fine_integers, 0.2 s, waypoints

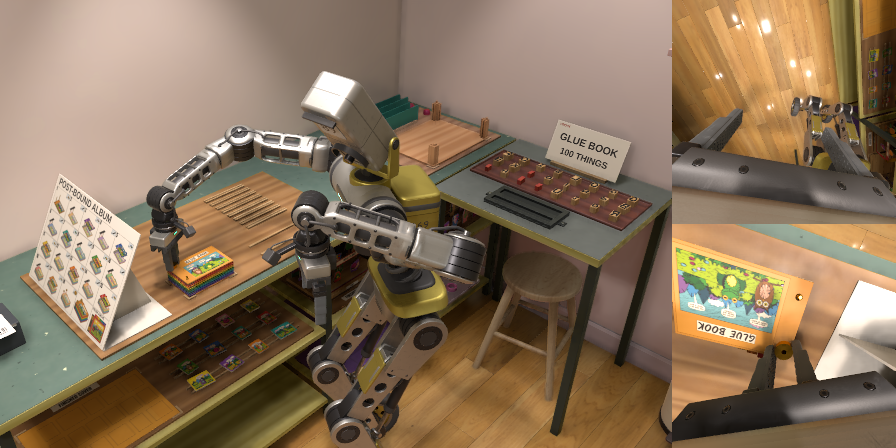R 557 -188 78, 0 0 -100, 52 85 0, 23. L 272 379 329, 0 0 -100, 0 -100 0, 110. Base. Camera 483 1423 1185, -20 -82 -54, -97 25 -1
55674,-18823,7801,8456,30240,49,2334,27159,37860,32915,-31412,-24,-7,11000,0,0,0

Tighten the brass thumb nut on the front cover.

55692,-18812,7810,15679,27296,23,1840,27159,37846,32907,-31418,-22,-15,11000,0,3,2
